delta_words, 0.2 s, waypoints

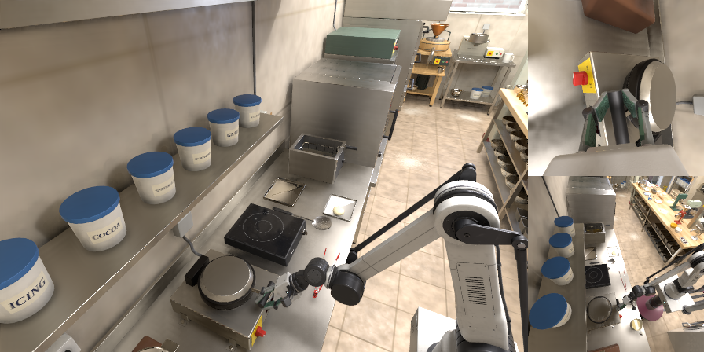R -11 949 587, -73 68 -2, -65 -69 31, 22. Camera 1976, 0 56 83, 100 0 0

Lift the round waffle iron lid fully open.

R right 1 up 4 tipaway 0 close 22
